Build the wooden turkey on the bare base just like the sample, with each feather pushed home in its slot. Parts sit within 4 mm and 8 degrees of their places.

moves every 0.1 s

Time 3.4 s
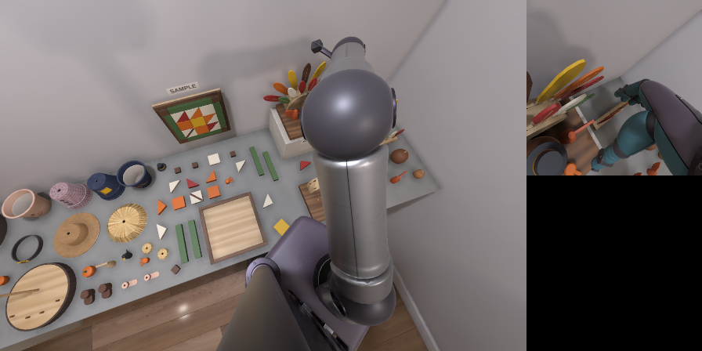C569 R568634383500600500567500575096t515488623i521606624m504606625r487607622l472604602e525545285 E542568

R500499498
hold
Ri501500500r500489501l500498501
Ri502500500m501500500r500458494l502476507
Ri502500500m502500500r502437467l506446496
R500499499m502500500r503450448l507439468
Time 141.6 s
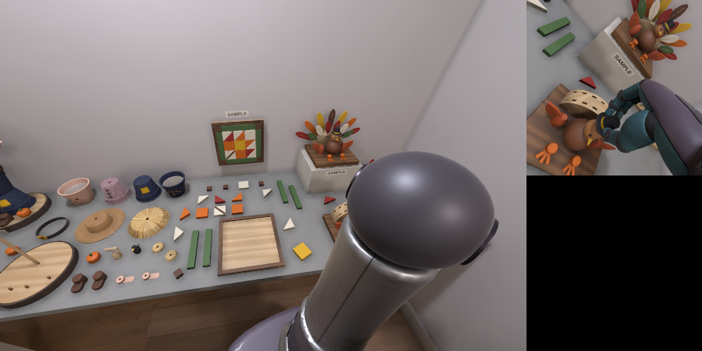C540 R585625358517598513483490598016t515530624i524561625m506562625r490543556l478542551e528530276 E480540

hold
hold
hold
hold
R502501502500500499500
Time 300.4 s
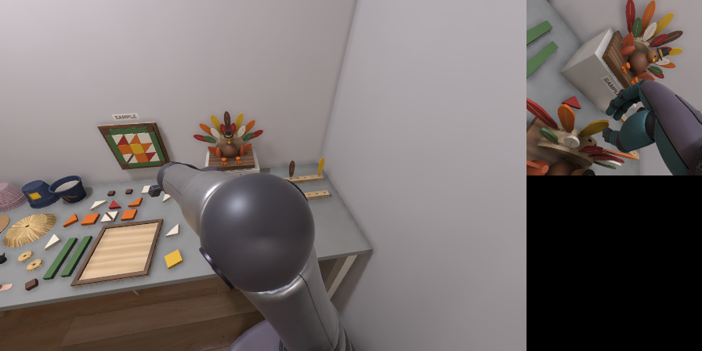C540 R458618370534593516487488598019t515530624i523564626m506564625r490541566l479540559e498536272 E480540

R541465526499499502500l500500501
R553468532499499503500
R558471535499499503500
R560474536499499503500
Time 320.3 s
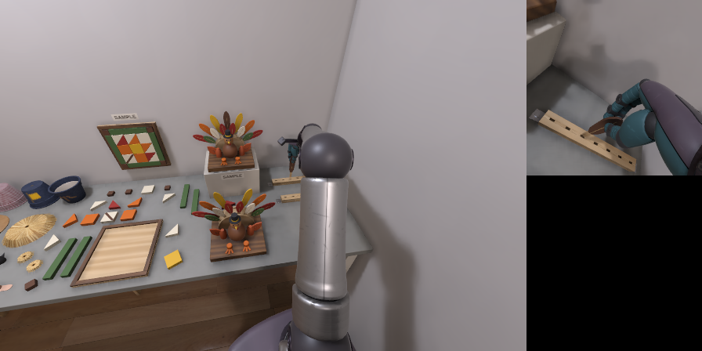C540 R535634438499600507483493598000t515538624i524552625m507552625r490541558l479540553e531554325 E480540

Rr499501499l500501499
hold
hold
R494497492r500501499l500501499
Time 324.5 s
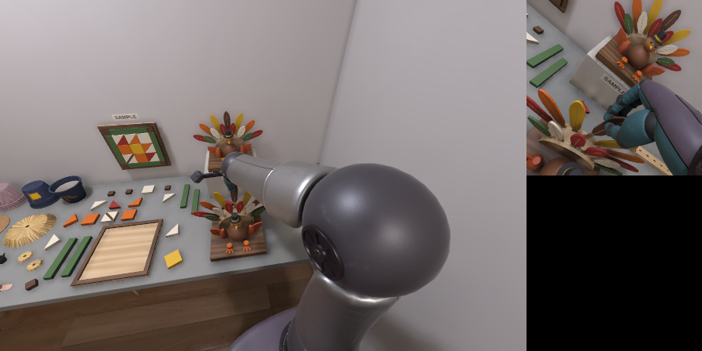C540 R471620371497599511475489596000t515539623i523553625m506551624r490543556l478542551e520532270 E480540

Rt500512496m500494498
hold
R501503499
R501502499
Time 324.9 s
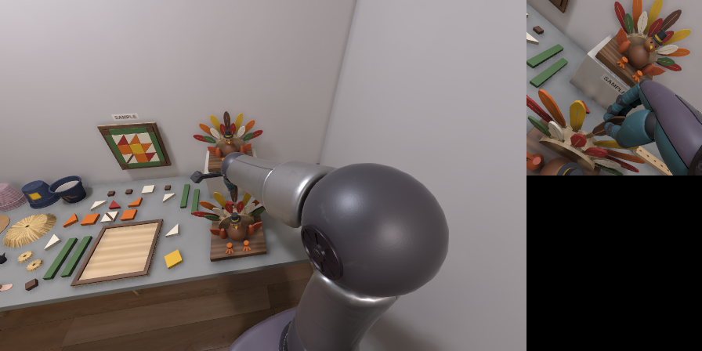C540 R471620371497599511475489596000t515539623i523553625m506552625r490543556l478542551e520532270 E480540

R501500499
R501497499i499493497
R501495500
R500493500
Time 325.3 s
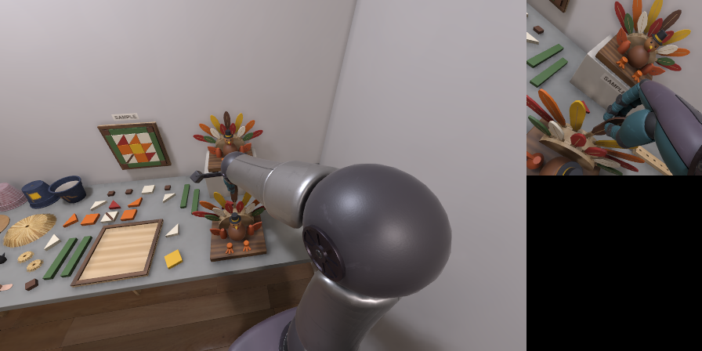C540 R471619371498599510475489596000t515538624i524553625m506552625r490543556l478542551e520532270 E480540

R501493500
hold
hold
hold
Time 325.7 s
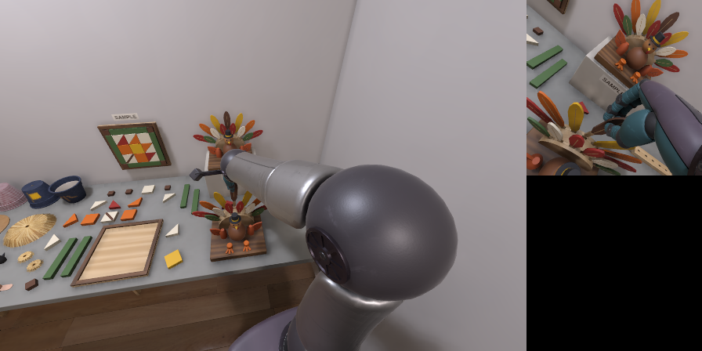C540 R471618371498599510475489596000t515538624i524552625m506552625r490543556l478542551e521532269 E480540

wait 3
R501500500
hold
hold
R500500499500501498500
R498501497500502496500
R496502496500503494500
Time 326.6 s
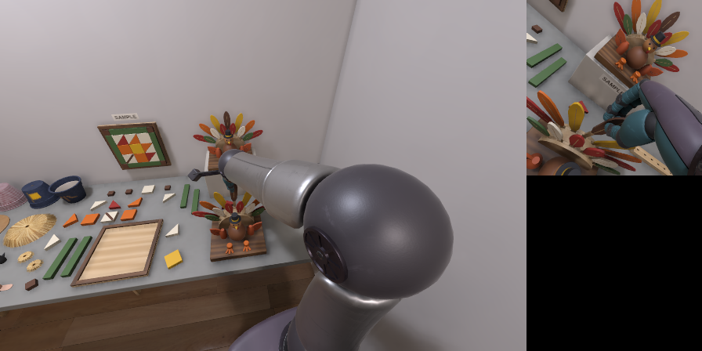C540 R471618371500599510476490597000t515538624i524552625m506552625r490543556l478542551e520532270 E480540

R496502497500503494500t502513495i497492497m499493496
R497501498
R499500499500502498500
hold
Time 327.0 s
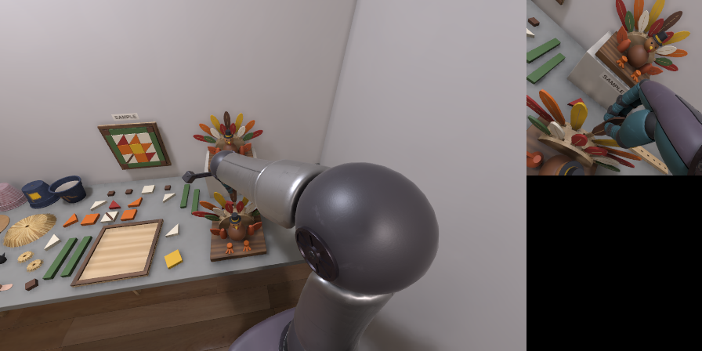C540 R470619370505599510479491597000t515538623i523552625m506551625r490543556l478542551e519532270 E480540

R501501500
R501502501
R502503501
R502504501
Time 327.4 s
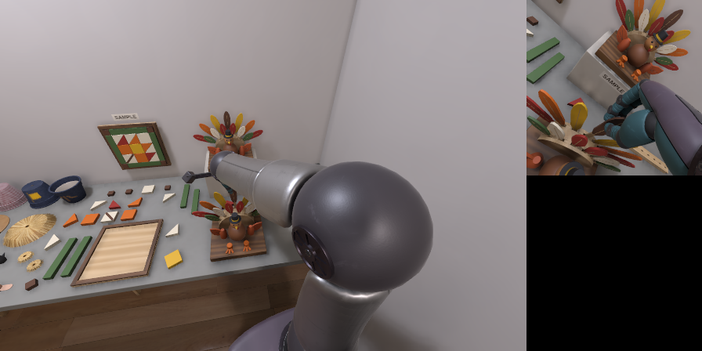C540 R470619371505599510479491597000t515538624i523552625m506551625r490543556l478542551e518532271 E480540

R503505501
R502506501
R501507500
R501507499
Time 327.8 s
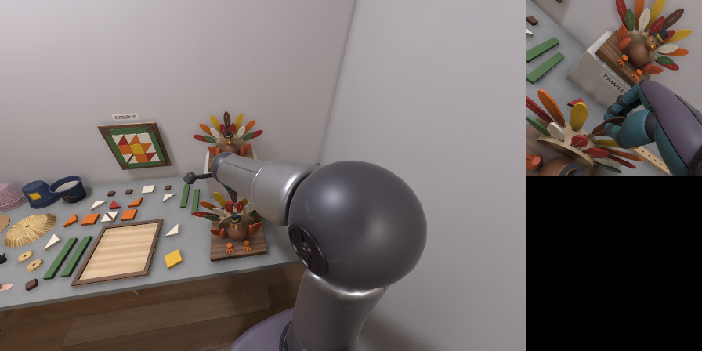C540 R470620371505599511479491597000t515538623i523553625m506551624r490543556l478542551e517532271 E480540

hold
Rt500513496m500494498
hold
hold
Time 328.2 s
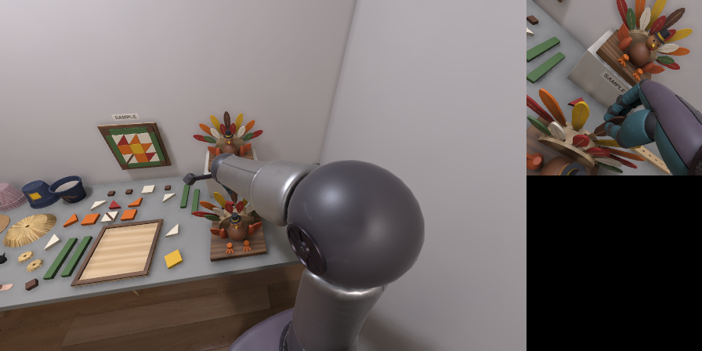C540 R470621371505599510479491597000t515539623i523552625m506551625r490543556l478542551e517532272 E480540

hold
R502500499
R502497500
R501494500
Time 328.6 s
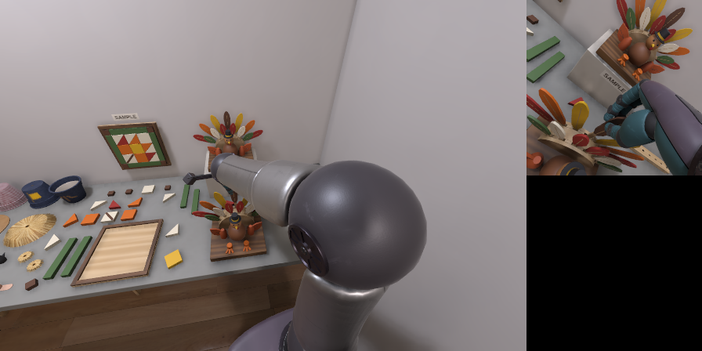C540 R470620371505599510479491597000t515538624i523553625m506551625r490543556l478542551e517532271 E480540

R501492500
R501492500t500508497i499494497m500496497
hold
hold
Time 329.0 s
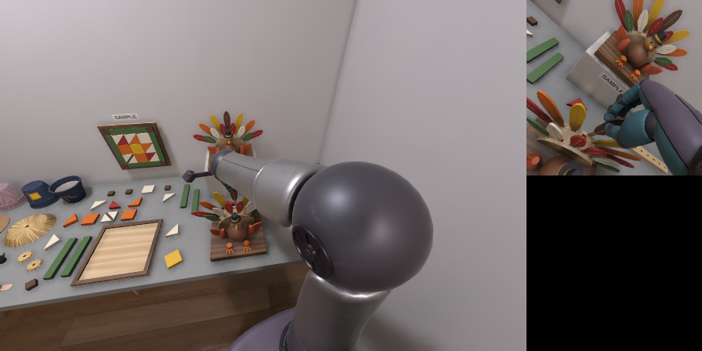C540 R470619371505599510479491597000t515538624i523552625m507552625r490543556l478542551e518532271 E480540

Rm499496498
hold
hold
R500500498499498501500
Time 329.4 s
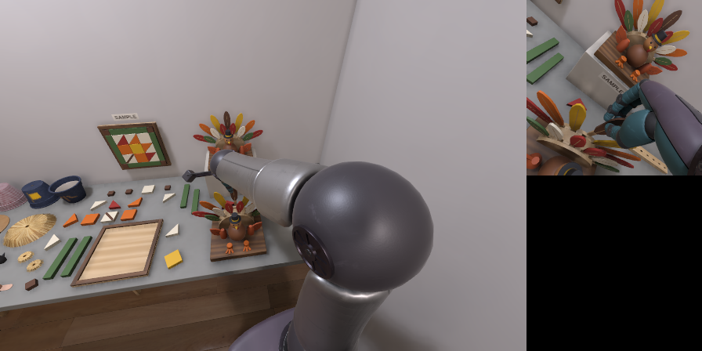C540 R470618371505599510479491597000t514538624i523552625m506552625r490543556l478542551e518532271 E480540

R499500498498496501500
R498501497497495501500
R498501497497495501500
R499501497498496501500
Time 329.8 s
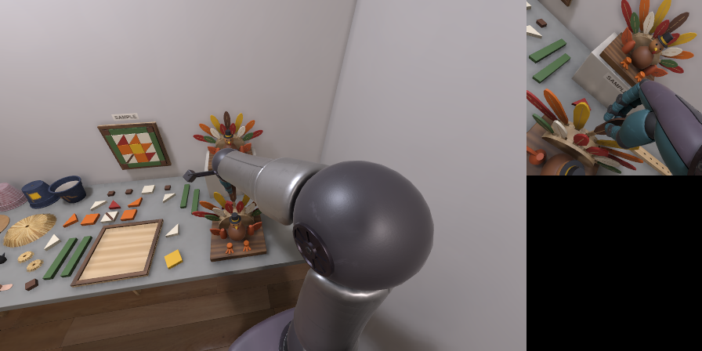C540 R469619370504600507474494596000t514538624i523552625m506552625r490543556l478542551e518532271 E480540

Rt502509498
R501501499
R501502500
R502502501
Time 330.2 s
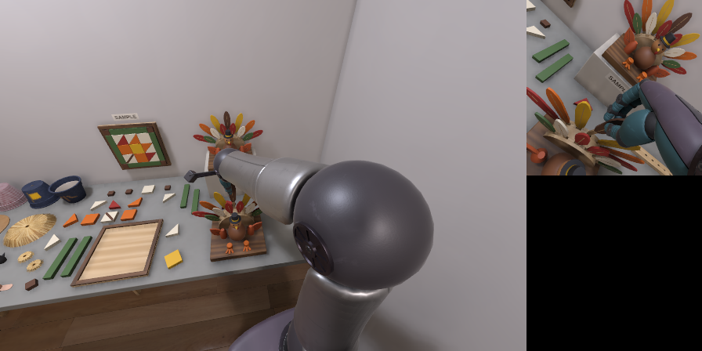C540 R469620370503600507473494596000t515538624i523553625m506552625r490543556l478542551e518532271 E480540

R502503501
R503504502
R503505502
R502506501
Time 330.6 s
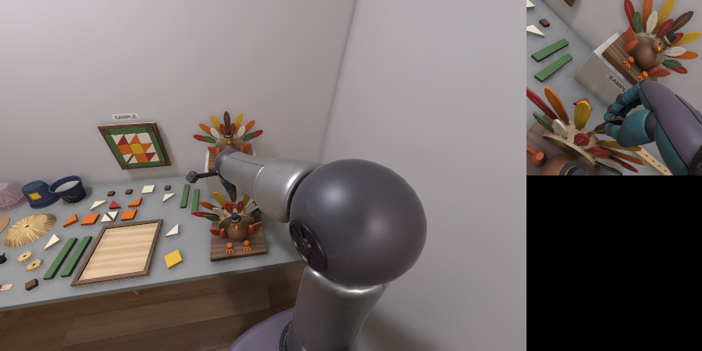C540 R469621371503600507473494596000t515538624i523553625m506552625r490543556l478542551e518532272 E480540

R501507499t501509497m500495498
Rt501511496i498493498
Rt501512496m499495498
Rt501512495i499494498m499494497
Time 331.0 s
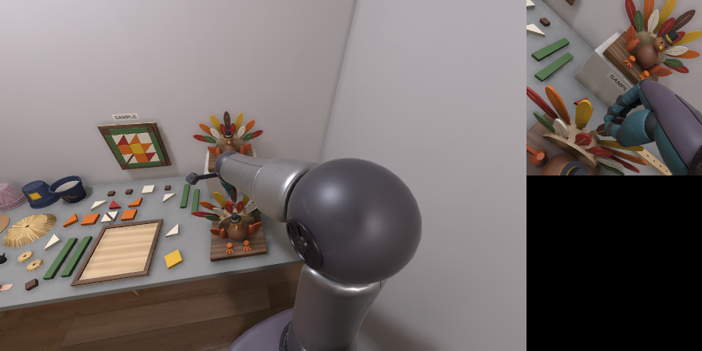C540 R469622371503600507473494596000t516540624i523550625m506551624r490543556l478542551e517532272 E480540

hold
Ri499494497m500494497
hold
R501499499t499511496i499495498m500494498
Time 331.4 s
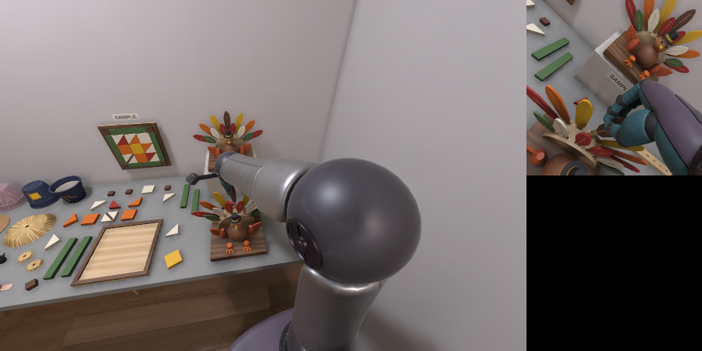C540 R469622371503600507473494596000t517540623i523550624m506550624r490543556l478542551e517532272 E480540

R501494499
R501492499499497500500
R501492499499493500500
R502495498499488500500
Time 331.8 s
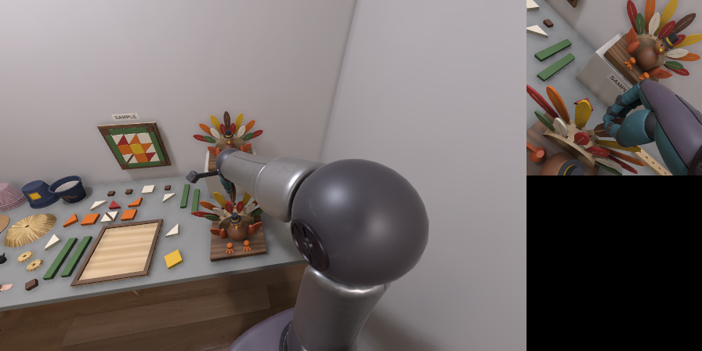C540 R469620371503600506470495595000t517540623i524549624m506550625r490543556l478542551e518532272 E480540

R501497498499485500500
R501498498499482499500
R501499498498481499500
R501499498498481499500
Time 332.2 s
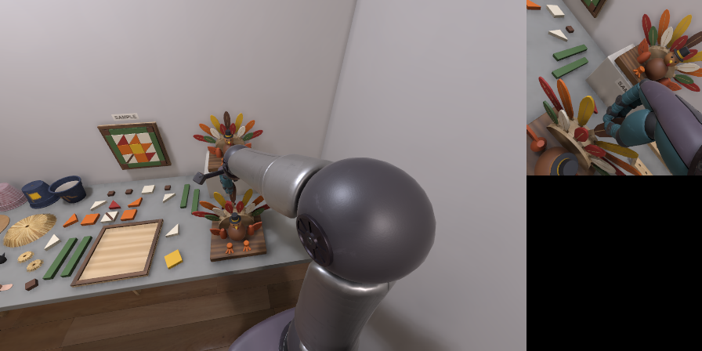C540 R469620370503600505451497587000t517540623i524549624m506550625r490543556l478542551e519532272 E480540

R501499498498481500500t497511496i498495498
R500499498499480500500
R500499498499480500500
R501500498499480500500
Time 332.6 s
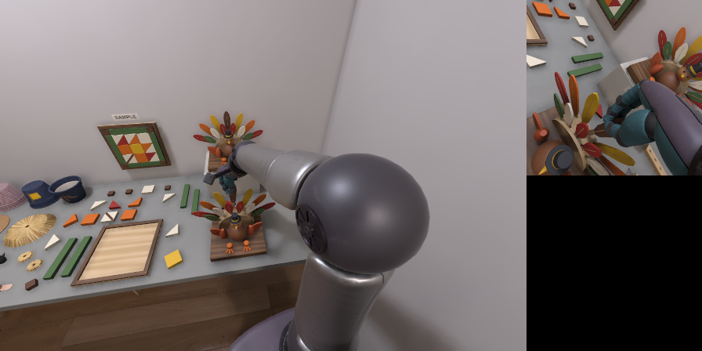C540 R469620369503600504436499577000t516540623i523549624m506550625r490543556l478542551e519532274 E480540

R500499498499480500500
R501499498499481500500
R501499498499483499500
R501500498499487499500
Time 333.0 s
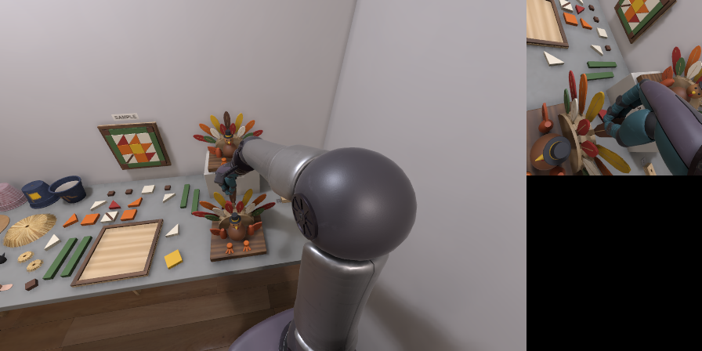C540 R469620369503600503420500560000t516540623i523549624m506550625r490543556l478542551e519533277 E480540

hold
hold
hold
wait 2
R501499499502499500500
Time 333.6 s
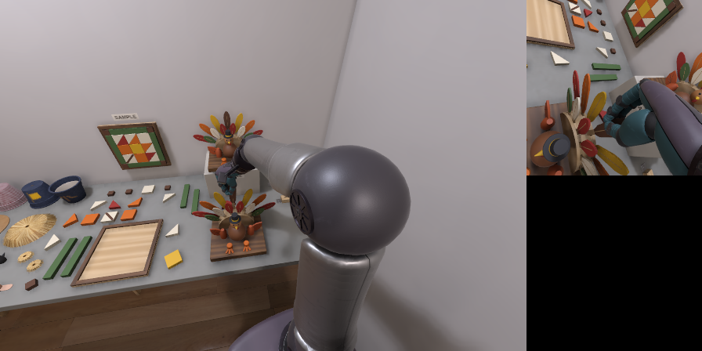C540 R469620369503600503417501556000t516540623i523549624m506550625r490543556l478542551e519533278 E480540

R501499499504499499500
R501500498506498499500
R501500498507498498500
hold
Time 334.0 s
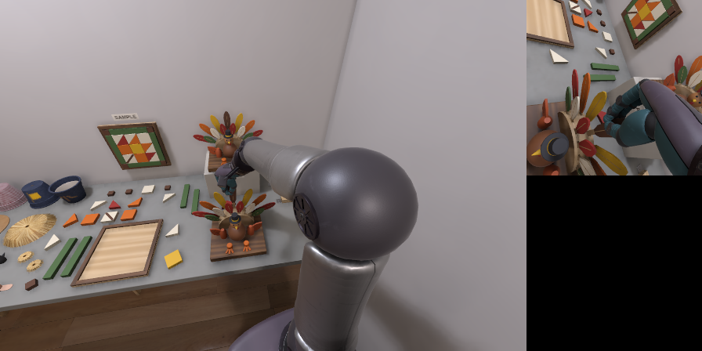C540 R469620369504600508416499555000t516540623i523549624m506550625r490543556l478542551e519533276 E480540

hold
hold
R501499499501500500500
Rt496511496
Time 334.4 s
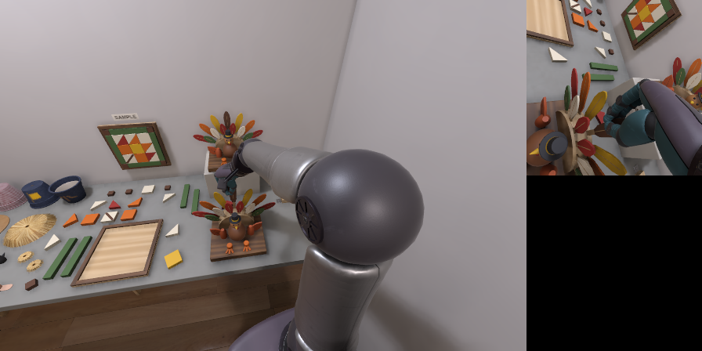C540 R469620369505599510416498554000t516540623i523549624m506550625r490543556l478542551e520533276 E480540

hold
hold
R501500500
R502501501
R502503502
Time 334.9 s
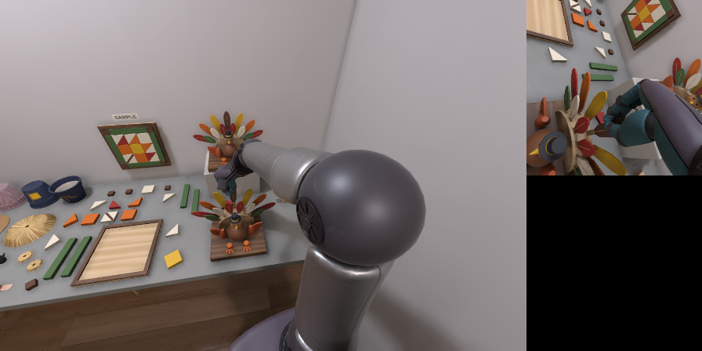C540 R469620369505599511416498554000t516540623i523549624m506550625r490543556l478542551e520533276 E480540

R501504502
R501504502
R501503502
R501503501
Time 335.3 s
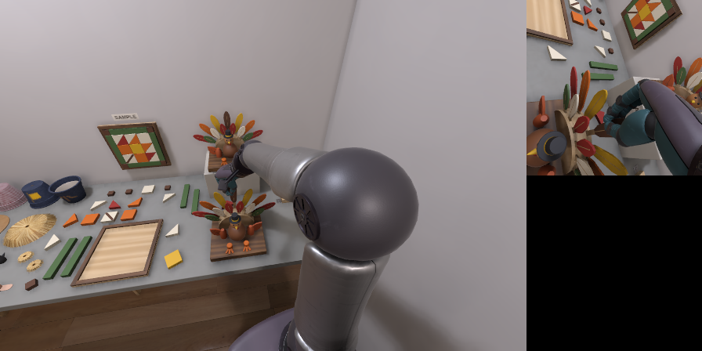C540 R469621369505599511416498554000t516540623i523549624m506550625r490543556l478542551e519533277 E480540

R501502501
hold
hold
hold
R501502499
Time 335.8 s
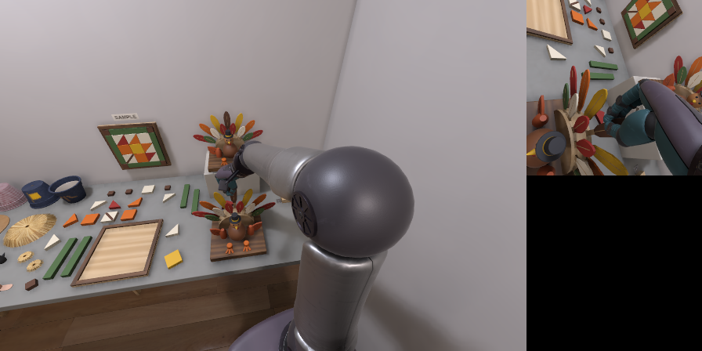C540 R469622370505599511416498554000t516540623i523549624m506550625r490543556l478542551e519533277 E480540

R501504499
R501505499
R501505499
hold
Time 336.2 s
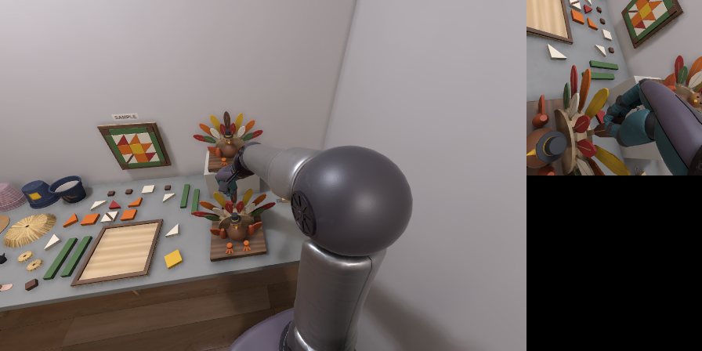C540 R469623370505599511416498554000t516540623i523549624m506550625r490543556l478542551e519533278 E480540

R501504499
hold
hold
R501505498t495511496
R501508498
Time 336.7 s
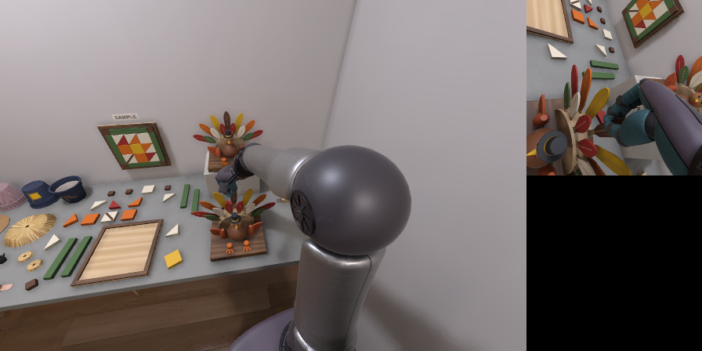C540 R469624370505599511416498554000t516540623i523549624m506550625r490543556l478542551e519533278 E480540

R501511498
R501512498
R501513498
R501512498
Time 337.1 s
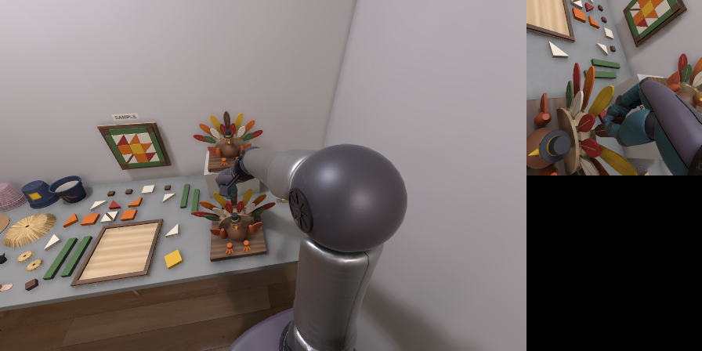C540 R469626370505599511416498554000t516540624i523549624m506550625r490543556l478542551e518533279 E480540

R501510499
hold
hold
hold
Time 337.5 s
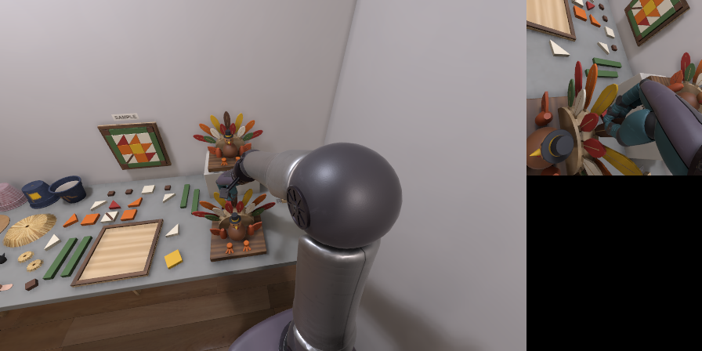C540 R469628370505599511416498554000t516540624i523549624m506550625r490543556l478542551e518533280 E480540

hold
R501504499
R501505499
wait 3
R502502499t497505498i499497499m500497498
R502500499t501500500i500500501m500499500
Rt500498500i500502500m500502500
R501500499t499496500i500504499m500504500
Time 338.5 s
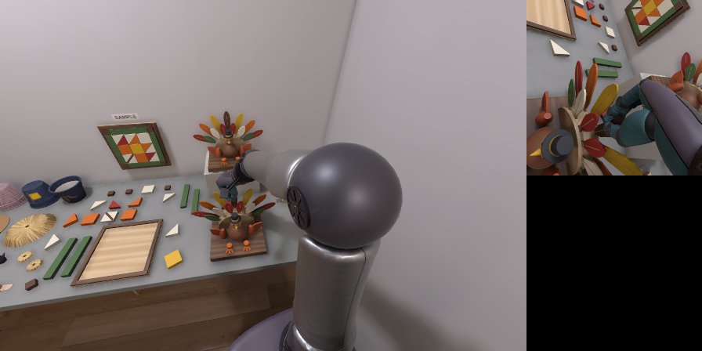C540 R469628369505599511416498554000t517538624i523550625m506552625r490543556l478542551e518533280 E480540

Rt499493500i501510500m500511500r500499502l500499501
R501499499t499492500i501512501m500511500r500498506l501497503
Rt499497500r500499504l500499504
Ri500505500m500502500r500497504l500499503
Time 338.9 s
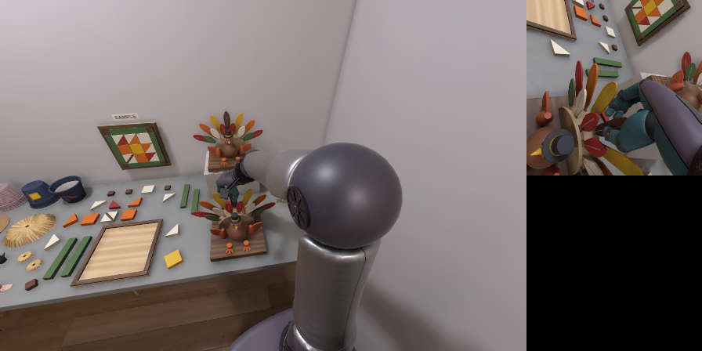C540 R469628369505599511416498554015t515532624i524561625m507563625r490541560l478540554e518533280 E480540

Ri500503500m500499500r500499505l500501504
Rl501499504
R501496499t500497501i500504501m500501501r500501503l501499504
R501491499r500500502
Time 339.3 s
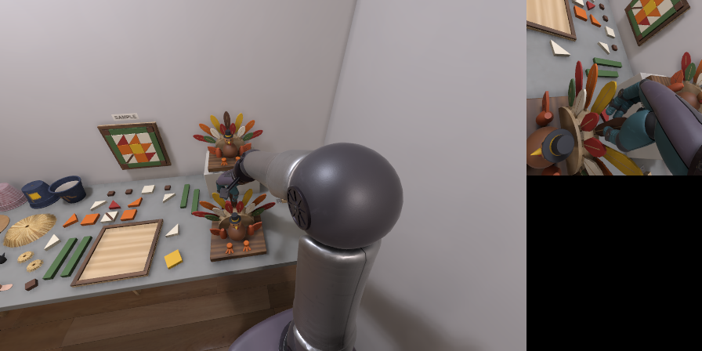C540 R469628369505599511416498554018t515531624i524565625m507563625r490540565l479539559e518533280 E480540

R501481499t500486500i499516499m500513500r500500501
R501471500t500476500i499522500m500522500
R505464499500501500500t500468500i500530500m500527501
R513463498499502501500t501472500i500525500m500531500
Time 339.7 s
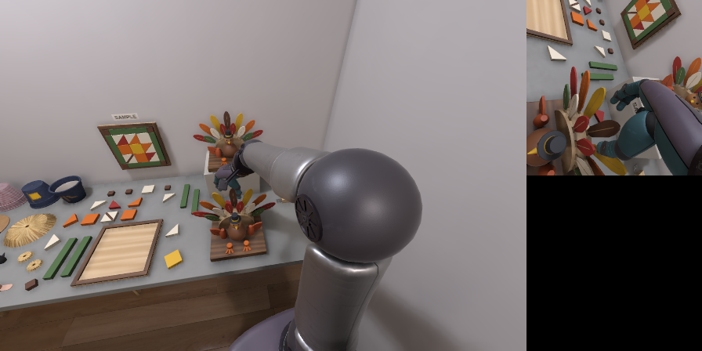C540 R470619369505599511416498555073t515503625i523594626m507588627r490540566l479539559e520533276 E480540

R529471495498505501500m500523499
R547484493497508502500t500489498i500507499
R561496491497510502500i500503499
R568503491497511502500
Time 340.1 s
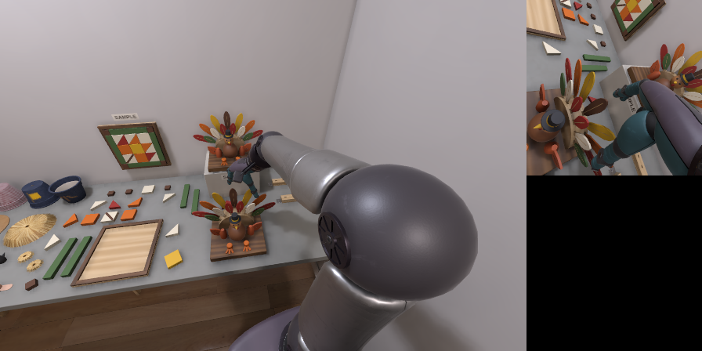C540 R484614367504600508421498562096t515488623i523604625m507606625r490540566l479539559e524532269 E480540

R570505491497512502500
R570505490496512502500
R570505490496513502500
R570505490496512502500
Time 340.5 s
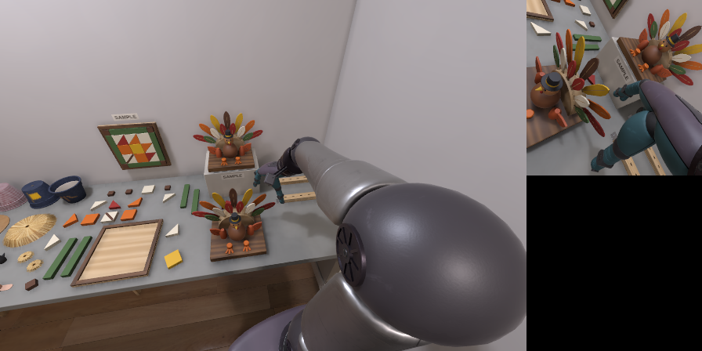C540 R508617367502600504430499572096t515487623i523605625m507607625r490540566l479539559e528533266 E480540

R564505491497511502500
R553504492497509502500
R537503494498507501500
R521502497
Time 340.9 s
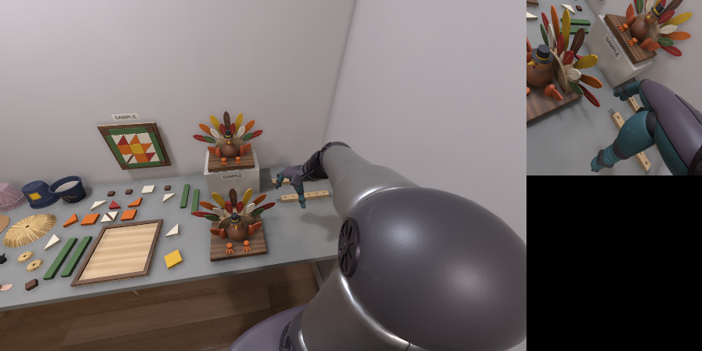C540 R524618364500600501438499578096t515487623i523605625m507607625r490540566l479539559e528533265 E480540

hold
hold
hold
hold
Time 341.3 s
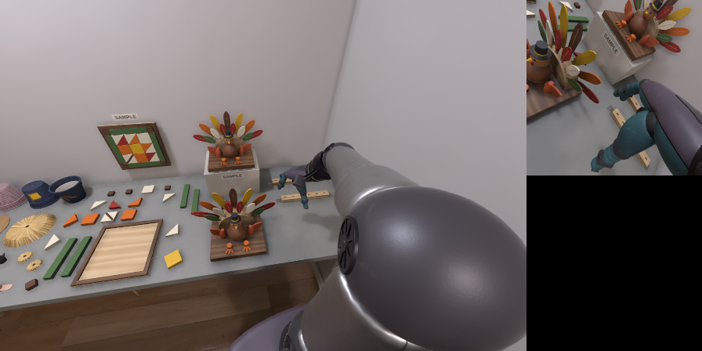C540 R526618364500600500438500579096t515487623i523605625m507607625r490540566l479539559e528533265 E480540

hold
hold
hold
hold
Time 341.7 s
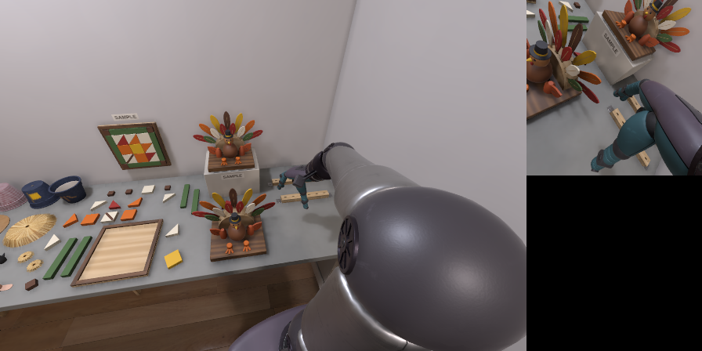C540 R526618364500600500438500579096t515487623i523605625m507607625r490540566l479539559e528533265 E480540

done
